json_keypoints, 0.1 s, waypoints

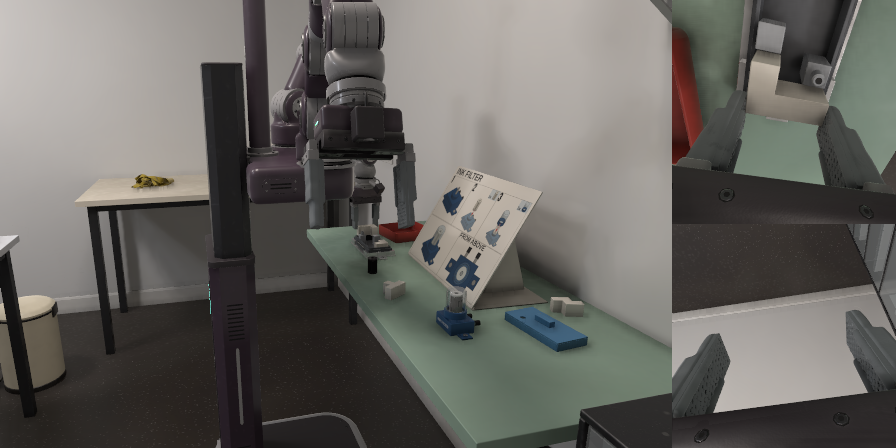R -35 -739 1144, -7 -38 -92, 100 -2 -6, 94. L 297 255 864, 1 0 -100, -100 -1 -1, 58. Base. Camera -210 -1278 1284, 25 94 -25, 97 -26 -1
{"right": {"points": [-27.3, -693.6, 1255.2, -92.1, -738.1, 1148.1, 21.7, -740.2, 1140.9]}, "left": {"points": [296.7, 255.5, 983.6, 258.6, 254.8, 863.4, 336.1, 255.6, 863.9]}, "base": [0.0, 0.0, 0.000]}

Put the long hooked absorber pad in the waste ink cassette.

{"right": {"points": [-27.5, -694.2, 1255.7, -92.2, -738.0, 1148.3, 21.6, -739.8, 1141.0]}, "left": {"points": [295.8, 254.7, 977.2, 260.2, 255.2, 856.8, 333.9, 255.1, 857.5]}, "base": [0.4, 0.1, -0.001]}
